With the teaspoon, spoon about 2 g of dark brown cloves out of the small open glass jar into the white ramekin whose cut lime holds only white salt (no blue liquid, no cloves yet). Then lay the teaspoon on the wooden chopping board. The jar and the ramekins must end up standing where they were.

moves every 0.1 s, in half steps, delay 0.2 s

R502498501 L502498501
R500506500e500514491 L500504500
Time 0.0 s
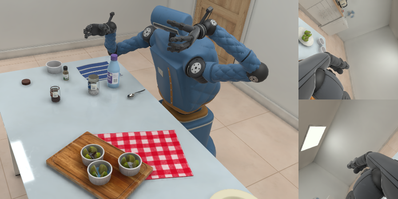C533 R446662658527484405404493474096t517487622i529606624m506607625r482607621e463735756 L532612548403483486492468594096t517513622i529394624m506393625r482393621e638657566

R498522499e498538478 L496520498e489520494
R496538498501500498500e493558469 L495538497501500498500e485540490
R498544499e493564471 L496544498e485552485
R499500502500500500500 L493500501
hold
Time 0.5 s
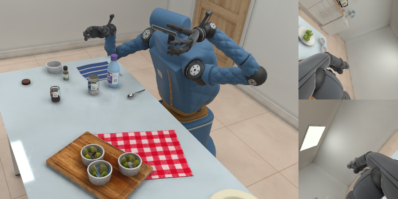C533 R446666658526484405404493474096t517487622i529606623m506607625r482607621e462740753 L534614550403481486492469595096t517513622i529394623m506393625r482393621e638661565

L492504494
R502496501
hold
hold
Lm500508500r500502501
Lm500530495r502525501
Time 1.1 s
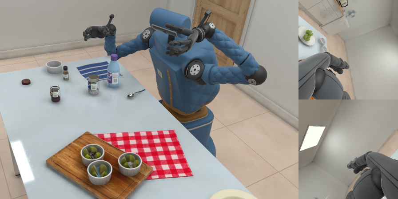C533 R446666658526485405403493475096t517487622i529606623m506607625r482607621e463740753 L532616548402484486491468594096t517513622i529394623m506393625r482393621e637660565

Lm500553475r505554485
Li500501500m500551455r504559459
Lm500530458r502539447
Lm500510475
hold
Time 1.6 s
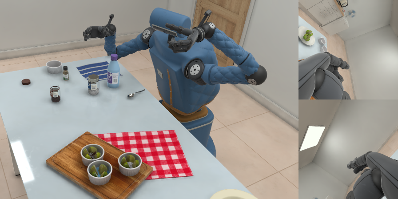C533 R446666658526485405403493475096t517487622i529606623m506607625r482607621e463740753 L532616548402484486491468594072t517513622i529395624m506454584r487458584e637660565

Lr500500495
Lt500497501i499508501
L501502498504502502500t500492502i499514502
L499508493509504505500t500488502i499516498
L497514485515508506500t500490501i499513493
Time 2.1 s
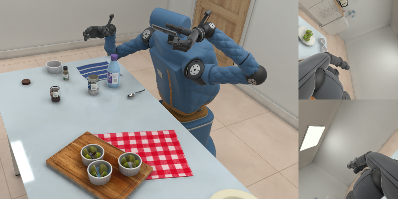C533 R446666658526485405403493475096t517487622i529606623m506607625r482607621e463740753 L531616548402483486492467594064t517510623i528403625m506456575r487460567e637660565

L496520478520512508500t500490497i499511486
L496526473527514510500t500490492i499510487
L494530472530516511500t500489487i499510492
L492534477531516510500t500489486i499511497
L487538482530518507500t500489491i499510499
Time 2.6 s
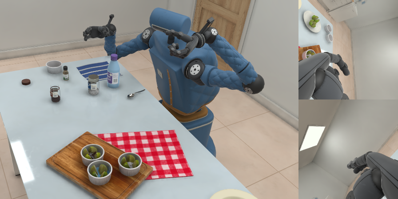C533 R446666658526485405403493475096t517487622i529606623m506607625r482607621e463740753 L530622542403478493506448585035t517491617i527424610m506456575r487460567e633671557

L483542489529520506500t500489496i499505500
L479548493527522505500t500490499i500505500
L475550500528522503500t500496500i500501500
L473550504527524501500t500497498i499507497m500500498r500500499
R502498501 L473552508526524498500t500502500i500501500m500500499r500499500
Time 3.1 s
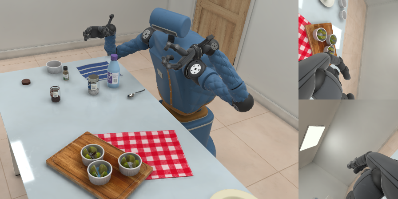C533 R446666658526485405403493475096t517487622i529606623m506607625r482607621e463740753 L524634540404473505523427565014t517476608i526434609m506456575r487460567e621690546

L471552512524524497500t500497500r500500501
L470548518522526496500m500500501r500500501
L470548523522528493500t500497499i500502499
L468548526521528491500t501491496i499510495m500500498r500500497
L468546531517528489500t500499500i500499500m500500501r500500499
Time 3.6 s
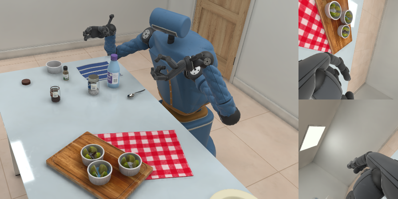C533 R446666658526485405403493475096t517487622i529606623m506607625r482607621e463740754 L516649544406474522533414539011t517473608i526436609m506456575r487460567e610704543

L470546536516528486500m500500501
L470546541516528483500m500500501r500500501
L470544545514526482500i500498501r500500501
L472542549510526481500
L475544552507526479500
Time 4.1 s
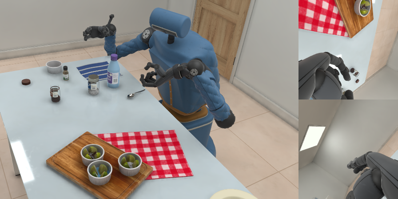C533 R446666658526485405403493475096t517487622i529606623m506607625r482607621e463740754 L507662554411481542528405517010t517472607i526435609m506456575r487460566e605706542

L475544557505526478500
L477542560504524475500
L482540565501522473500
L485542567499520472500
L487544568495518470500
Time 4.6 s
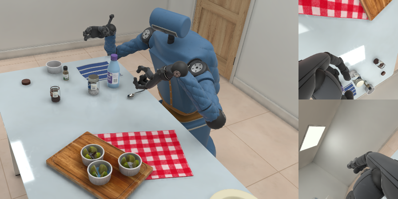C533 R446666658526485405403493475096t517487622i529606623m506607625r482607621e463740754 L501675571421498561508401508010t517472607i526435609m506456575r487460567e593707540

L490544570493516469500
L494544571492514469500
L497544571490512468500
L499544570485510467500
L502544569485506469500
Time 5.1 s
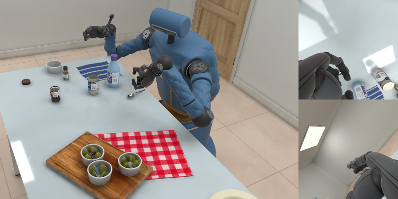C533 R446666658526485405403493475096t517487622i529606623m506607625r482607621e463740754 L499689590434524571481403515010t517472607i526435609m506456575r487460567e576705540

L506544566483504468500e443472509
L509544564482502470500e450462510
L510544562482500470500e451456511
L510544557479496471500e450450514
L512544554478494473500e447454519
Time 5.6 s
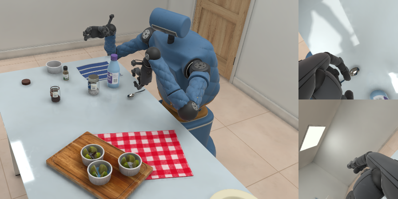C533 R446666658526485405403493475096t517487622i529606623m506607625r482607621e463740754 L500703608448553566455416531010t517472607i526435609m506456575r487460567e561696543

L513542552478492473500e444456525
L514540550478492473500e438458533
L514534546477490474500e437460537
L513528541476488476500e442456542
L513520539475486478500e444454545
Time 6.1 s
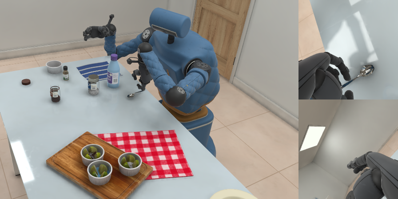C533 R446666658526485405403493475096t517487622i529606623m506607625r482607621e463740753 L504716621460578548433439542010t517472607i526435609m506456575r487460567e545684550

L515514535474484480500e446454551
L515512531474484480500e452456552
L514512525474484480500e457462552
L513514518475482482500e466466548
L515516510474480484500e474464545
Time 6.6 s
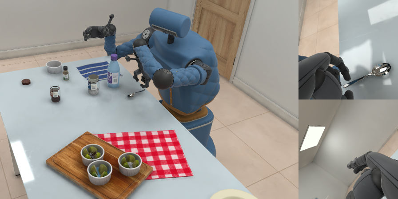C533 R446666658526485405403493475096t517487622i529606623m506607625r482607621e463740753 L508721629472593522417465543010t517472607i526435609m506456575r487460567e531671565

L516516504476480485500e478476538
L518516500476482485500e476494533
L514514499478482486500e477500531
L512512499481484490500
L510510498486490493500
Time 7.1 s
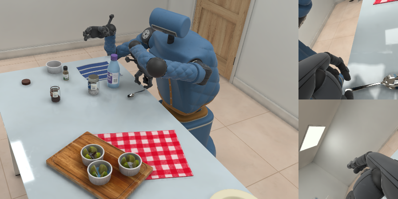C533 R446666658526485405403493475096t517487622i529606623m506607625r482607621e463740753 L512726630484599495406487533010t517472607i526435609m506456575r487460567e524665576

L507506499493494496500
hold
L503498499500500500500
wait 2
L502498501500500500500
hold
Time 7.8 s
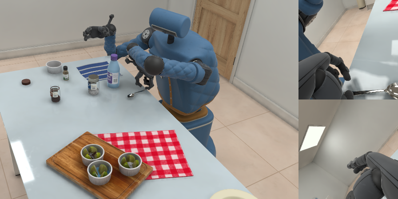C533 R446666658526485405403493475096t517487622i529606623m506607625r482607621e463740753 L514728629488598487404492528010t517472607i526435609m506456575r487460567e522665578

L503500499
L501504498
L501508498
L502508501
L502508501
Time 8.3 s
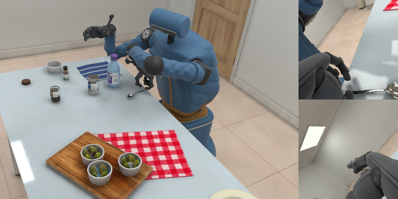C533 R446666658526485405403493475096t517487622i529606623m506607625r482607621e463740753 L514729629488598487404492528010t517472607i526435609m506456575r487460567e522666578

L503508499
L503508499
L503508499
L502508501
L500508500
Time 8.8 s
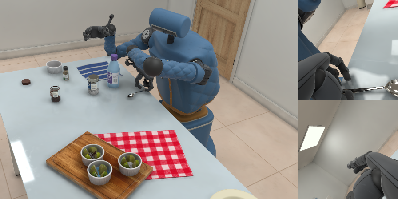C533 R446666658526485405403493475096t517487622i529606623m506607625r482607621e463740753 L514732630488598487404492528010t517472607i526435609m506456575r487460567e521667579

L501508498
L503508499
L503506499
L503506499
L503508499
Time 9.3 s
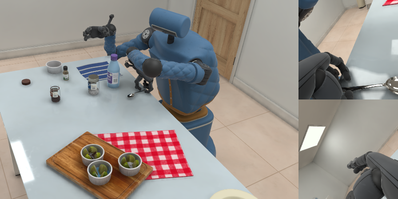C533 R446666658526485405403493475096t517487622i529606623m506607625r482607621e463740753 L514734630488598487404492528010t517472607i526436609m506456575r487460567e521669579

L501498498
L500496500
Li500499501
hold
hold
hold
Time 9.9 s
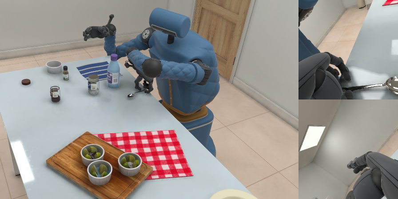C533 R446666658526485405403493475096t517487622i529606623m506607625r482607621e463740753 L513734630488598487404492528010t517472607i526436609m506456575r487460567e521669579

Lt500497500i500503500
Lt500495500i500505500
hold
Li500505500
Li500505500
Lt500498500i500505500
Lt500497500i500505500
Lt500496500i500505500
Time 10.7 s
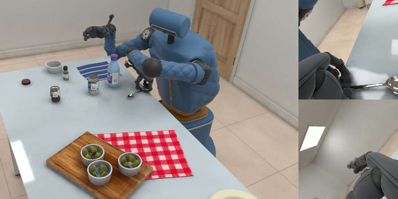C533 R446666658526485405403493475096t517487622i529606623m506607625r482607621e463740753 L513734630488598487404492528001t517467608i525443609m506456575r487460567e521669579

Lt500496500i500504500
Lt500500499i500501499
L503502499t501498498i500503497m500500498r500500498
Lt501497498m500500497r500500497
L503502499t501496499i500504498m500500497
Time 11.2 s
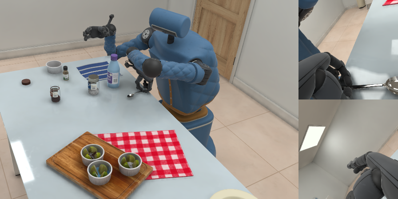C533 R446666658526485405403493475096t517487622i529606623m506607625r482607621e463740753 L513734630488598487404492528000t517465608i524447609m506456575r487460567e521669579

Lm500500497r500500497
L501504498m500500497r500500497
hold
L501502498m500500497r500500497
hold
